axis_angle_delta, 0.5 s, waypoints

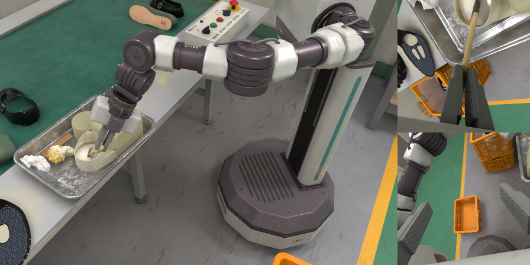R 330 23 416, 31 79 -53, 81 -51 -29, 104. L 743 257 126, 50 14 -85, -86 17 -48, 6. Camera 678 919 842, -20 -67 -72, -97 25 4

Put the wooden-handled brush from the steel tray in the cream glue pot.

right position: 0.0 0.0 0.0; rotation: 0.80 -0.52 -0.30 0.1
left position: 0.1 -0.1 -0.3; rotation: -0.87 0.24 -0.43 0.1; gripper: 0.1
